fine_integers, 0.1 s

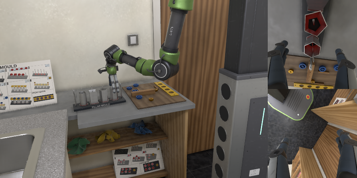R 179 -159 904, 26 16 -95, 72 62 30, 126, tips 0 -75 146, 12 74 147, -12 74 147. L 462 515 960, 0 0 -100, 99 15 0, 126, tips 0 75 146, 12 -74 147, -12 -74 146. Base. Camera -814 583 1384, 93 -14 -33, -17 -98 -6
17915,-15926,90416,12410,26694,3874,12610,0,-7490,14557,1152,7370,14671,-1151,7370,14671,46225,51515,96022,-20404,-23846,52,12610,0,7487,14564,1151,-7377,14650,-1152,-7408,14639,0,0,0

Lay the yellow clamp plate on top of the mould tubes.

17895,-15942,90417,12413,26696,3879,12610,0,-7483,14560,1151,7360,14675,-1152,7360,14675,46222,51300,99433,-20485,-23724,105,12610,0,7481,14569,1152,-7420,14633,-1152,-7405,14625,-1,-4,1
